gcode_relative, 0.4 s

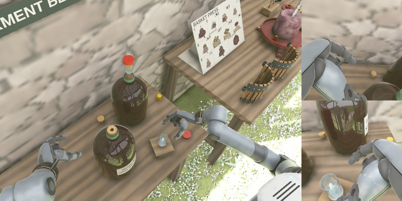R 523 -111 120, -2 67 -74, 99 -10 -11, 46, tips 17 4 124, 27 89 125, 6 44 75, -13 40 67. L 565 297 338, 17 -70 -69, -93 -35 14, 41, tips 16 -7 124, 27 -85 125, 6 -44 75, -13 -40 67. Camera 159 298 1104, 45 -35 -82, -55 -83 5

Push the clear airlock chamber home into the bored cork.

T1 G91 G1 X-0.6 Y2.9 Z-3.6 A0.0 B0.0 C0.0 S44.7
T1 M100 (thumb) -0.1 1.5 0.0
T1 M100 (index) 0.0 -2.1 0.0
T2 G91 G1 X0.0 Y-0.1 Z0.0 A0.0 B0.0 C0.0 S40.4
